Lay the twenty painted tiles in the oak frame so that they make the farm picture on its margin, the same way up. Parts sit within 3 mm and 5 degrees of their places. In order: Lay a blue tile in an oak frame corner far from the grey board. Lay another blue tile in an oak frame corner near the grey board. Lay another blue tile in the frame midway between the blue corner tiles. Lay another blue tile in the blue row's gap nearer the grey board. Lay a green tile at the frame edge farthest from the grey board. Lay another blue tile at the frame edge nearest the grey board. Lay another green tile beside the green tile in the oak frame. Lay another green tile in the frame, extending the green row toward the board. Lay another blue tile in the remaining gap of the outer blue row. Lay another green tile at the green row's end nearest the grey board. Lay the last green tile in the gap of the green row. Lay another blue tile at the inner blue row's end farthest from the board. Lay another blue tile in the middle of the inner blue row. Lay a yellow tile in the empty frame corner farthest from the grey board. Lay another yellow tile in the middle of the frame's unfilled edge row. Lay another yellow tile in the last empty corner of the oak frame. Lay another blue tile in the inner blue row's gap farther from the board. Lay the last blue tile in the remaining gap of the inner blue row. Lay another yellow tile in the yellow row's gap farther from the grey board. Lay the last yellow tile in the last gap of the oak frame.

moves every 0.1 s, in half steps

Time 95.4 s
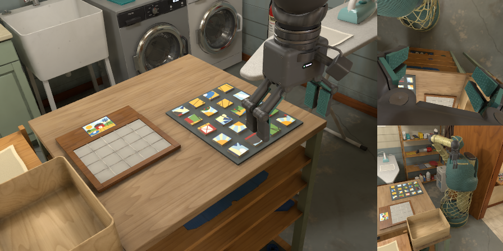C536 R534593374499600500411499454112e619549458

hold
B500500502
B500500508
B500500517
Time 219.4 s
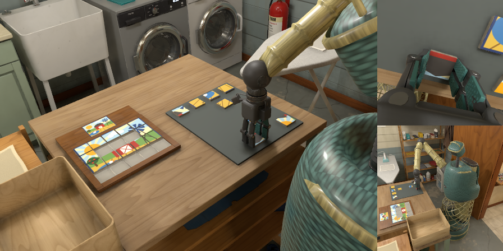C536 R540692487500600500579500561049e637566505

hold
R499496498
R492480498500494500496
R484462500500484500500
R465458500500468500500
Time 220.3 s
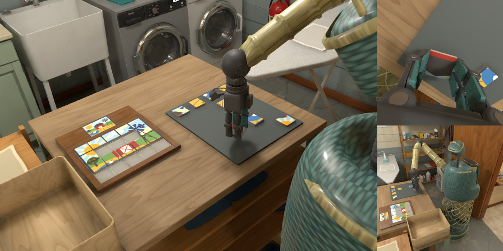C536 R522682488501600500539500592049e625567508

R397498504499422502500
R397500504499422502500
R399500505499424502500
R397500504499424502500
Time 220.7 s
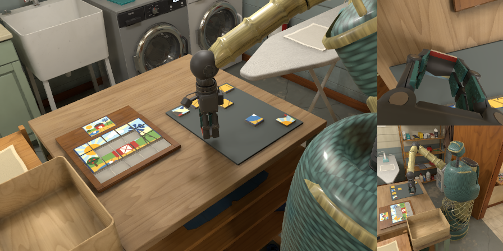C536 R499681489501600500481500598049e606575514

R397500504499422502500
R399500505501422502500
R399502505501424502500
R399500505500424500500
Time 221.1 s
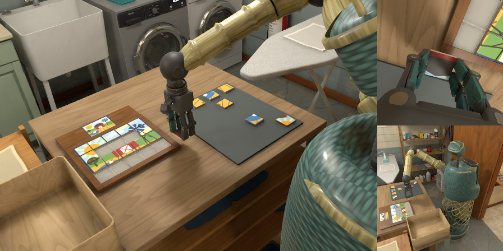C536 R477681490500600500430500571049e587584516

R397500504500422500500
R397502504501422502500
R399500505501424502500
R398500507501424502500
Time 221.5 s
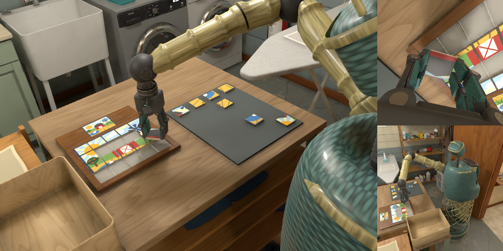C536 R454681491501600500402501520049e567594515

R396502506499422502500
R399508505499422502500
R401516504501426502500
R418520504503438503500
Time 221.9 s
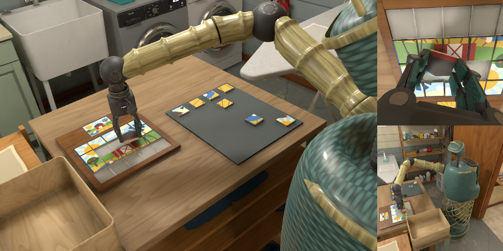C536 R432683492501600499408500462049e549606511

R439520504502450501500
R464514502501468502500
R483510501501486502500
hold
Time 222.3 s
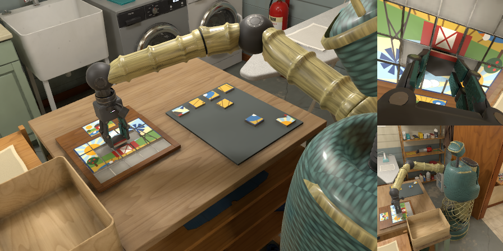C536 R423687493500600500420500440049e541612507

hold
hold
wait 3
R502498501
hold
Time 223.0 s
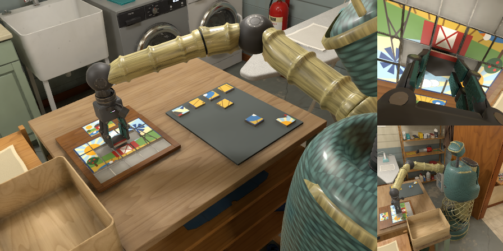C536 R423687493500600500420500439049e541611508

hold
hold
R498506499
R498514499
R498514499
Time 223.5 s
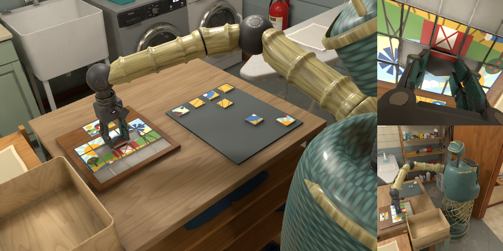C536 R423688493500600500420500439049e540612508

R500512500
R501508498
R501508498
hold
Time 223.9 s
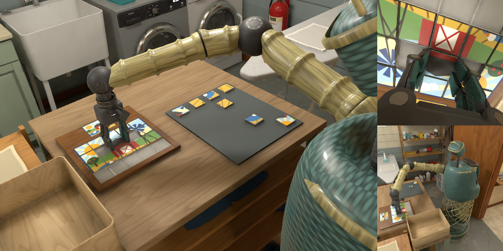C536 R423690493500600500420500439049e540613508

hold
hold
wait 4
R498502499500500500512
hold
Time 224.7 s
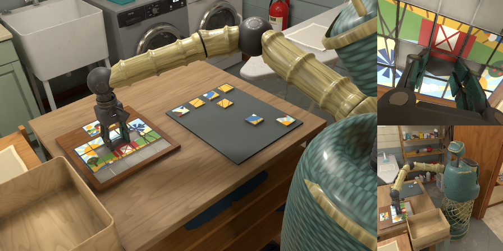C536 R423691493500600500420500439056e540614508

hold
hold
R504490499500504500500
R510476501500510500500
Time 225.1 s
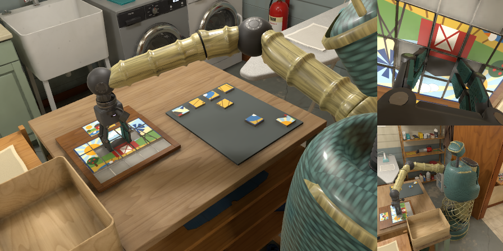C536 R423690493500600500420500440062e540613508

R526466505500522500500
R547466509500538500500e544458514
R570474511500554500500
R591482517500568500500
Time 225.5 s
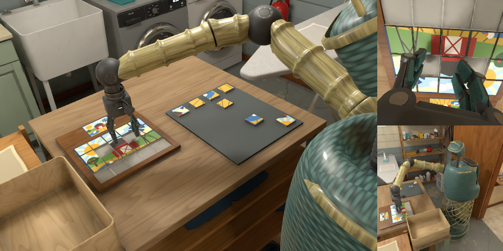C536 R433684495500600500406500465062e550605511

R603490518500574500500
R607496519499576498500
R605500517498576499500
R603500518498576499500
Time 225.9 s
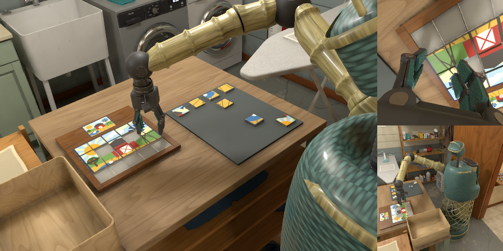C536 R455683499499600500402499521062e571596517

R607500519499576498500
R607500519501576498500
R605498519501576498500
R605498519499576498500
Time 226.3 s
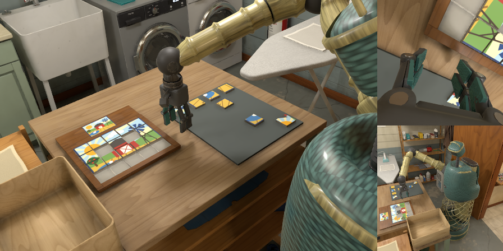C536 R479683503499600501430499571062e592588520

R605500519498576499500e595466495
R605500519500576500500e596468492
R605498517501576498500
R605498519499576498500
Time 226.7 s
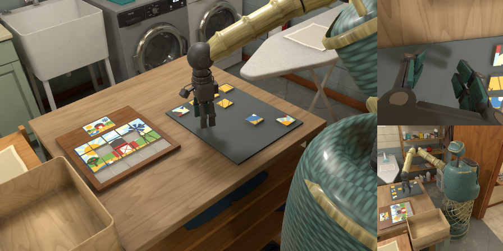C536 R502683507499600500481499598062e613582519

R605500519499576498500
R605500519501576498500
R605504519501576498500
R605510519501576498500
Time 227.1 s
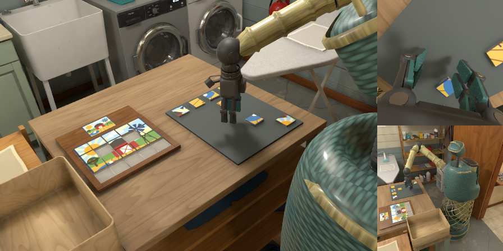C536 R525683511499600500538500592062e636579515

R595518518501570498500
R575522513501556498500
R549518510501538498500
R528512506501522498500
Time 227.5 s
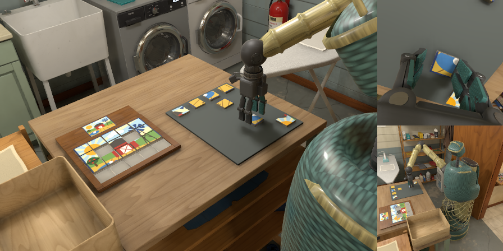C536 R542687514499600500573501568062e652581512

R512506503501508498500
R502502501501502498500
hold
hold
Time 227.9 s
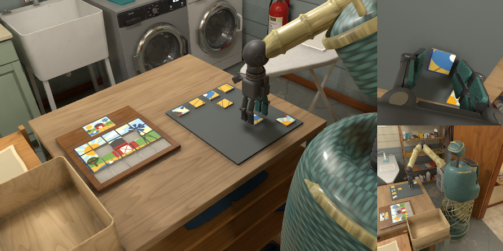C536 R543688514500600500576500565062e652581511

hold
R500508500
R500516500500502500500
R500516500
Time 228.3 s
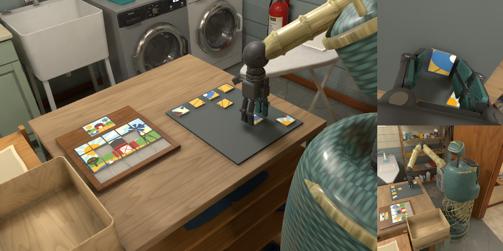C536 R543690514500600500576500564062e652581512

R500512500
R501508498
hold
hold
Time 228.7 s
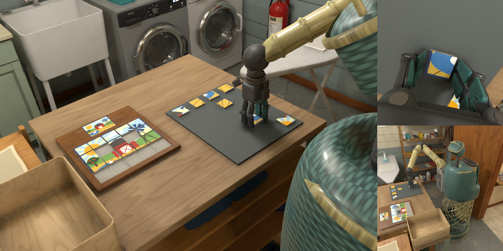C536 R543692514500600500577500564062e651582512

R498500499500500500485
hold
hold
hold
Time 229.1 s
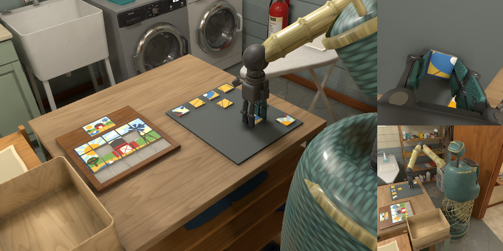C536 R543692514500600500577500564049e651582512

R500496500
R495480496500500500496
R484462491
R464456482
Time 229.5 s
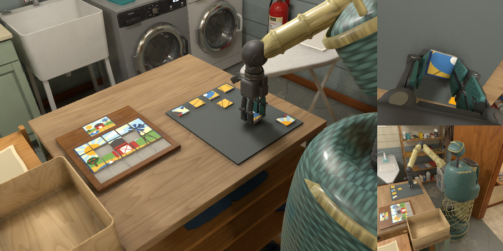C536 R541687513500600500577500564049e651580512

R444462472
R423474464
R408484458
R401494452500502500500
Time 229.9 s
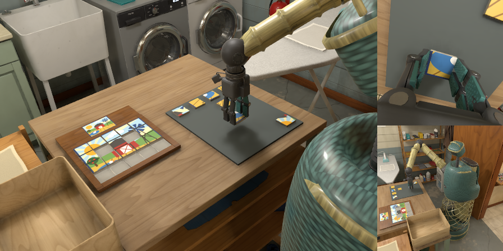C536 R523682505501600500577499564049e634572511

R399498451
R399500451
R399500451
R399500453
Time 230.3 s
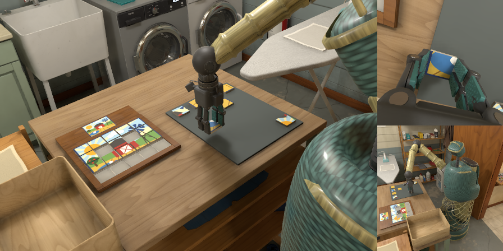C536 R501682494501600500577499564049e608567509

R399500453499502502500
R401500452
R401500452
R399500453
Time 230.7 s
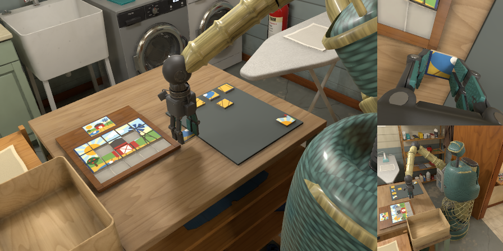C536 R479682484501600500578499563049e585567504

R399500453499502502500
R401500454
R401500454
R401500454
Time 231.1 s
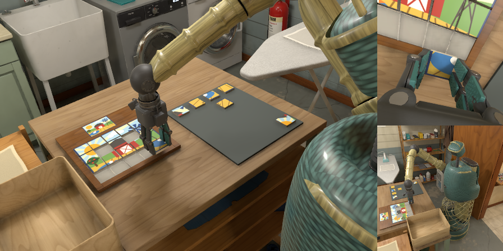C536 R457682473501600500578499562049e564570498

R401500454
R401500454501502502500
R401502454
R401508454
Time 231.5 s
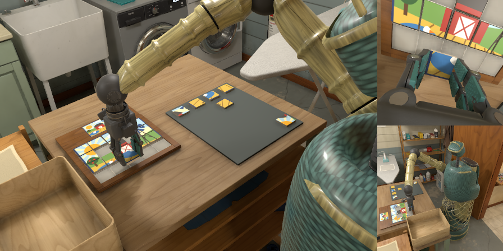C536 R435682463501600500579499561049e544575489

R405514455
R419520463
R439520473499502502500
R465512484
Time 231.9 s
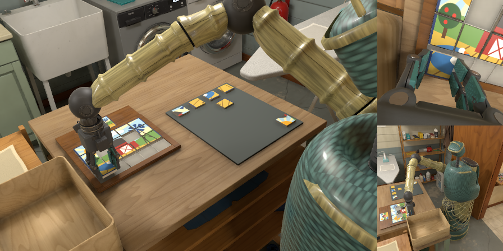C536 R419686455501600500579499561049e529583480

R485508494
hold
hold
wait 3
R499498502
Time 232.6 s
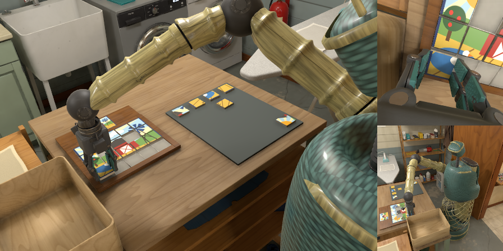C536 R418687455500600500579500561049e527585480

hold
hold
hold
R500506500
R500512500
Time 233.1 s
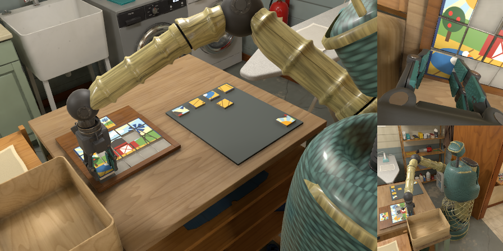C536 R418687455500600500579500561049e527585480

R500514500
R500512500
R501508498
R499506498
